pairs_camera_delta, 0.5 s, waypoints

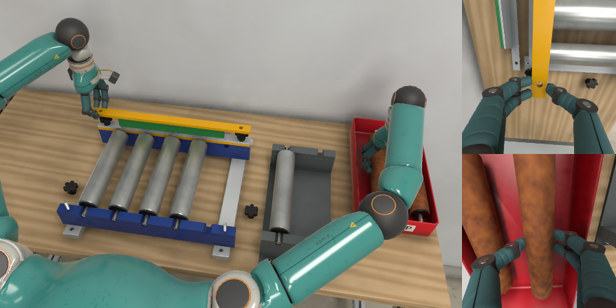R 402 35 1140, -1 66 75, -99 -12 10, 40, tips 0 -28 145, 12 29 147, -12 28 147. L -356 -119 1133, 0 64 77, -16 76 -63, 18, tips 0 18 145, 12 -17 147, -12 -17 146. Base. Camera 920, 1 -67 -74

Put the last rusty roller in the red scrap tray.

R: position x=+0 y=+8 z=+9 rotation rx=+0.3 ry=+0.0 rz=+0.0 grip=-15 thumb thumb_x=+0 thumb_y=+24 thumb_z=-9 index index_x=+0 index_y=-20 index_z=-6 middle middle_x=+0 middle_y=-20 middle_z=-6 | L: position x=+0 y=+0 z=-1 grip=-15 thumb thumb_x=+0 thumb_y=-20 thumb_z=-9 index index_x=+0 index_y=+16 index_z=-6 middle middle_x=+0 middle_y=+14 middle_z=-6 | base forward=+0 left=+0 turn_left=+0.0
